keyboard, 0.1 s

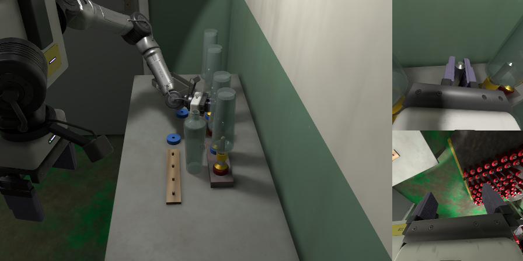R -208 375 381, 0 100 0, -15 0 -99, 94. L 100 754 1207, 98 0 -21, -21 0 -98, 15. Base. Camera 915, 1 59 81, 100 -2 0

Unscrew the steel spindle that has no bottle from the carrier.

L> q4 x15
